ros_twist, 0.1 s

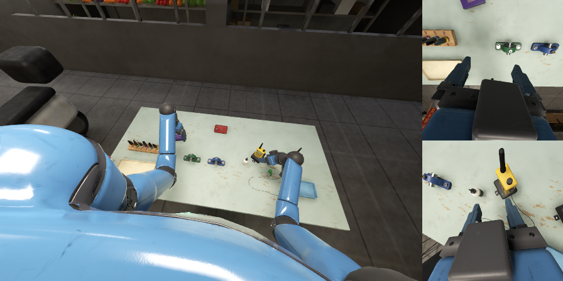R 586 -168 148, 33 41 -85, 67 -74 -10, 55. L 511 383 237, 0 0 -100, 0 -100 0, 94. Base. Camera 98 23 944, 53 18 -83, 32 -95 0

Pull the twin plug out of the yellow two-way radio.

right_twist: {linear: {x: 0.043, y: -0.118, z: -0.071}, angular: {x: 0.21, y: -0.36, z: 0.51}}
right_gripper: {position: 0.050}
left_twist: {linear: {x: 0.000, y: 0.000, z: 0.000}, angular: {x: 0.00, y: 0.00, z: 0.00}}
left_gripper: {position: 0.094}
cmd_vel: {linear: {x: 0.000, y: 0.000}, angular: {z: 0.00}}
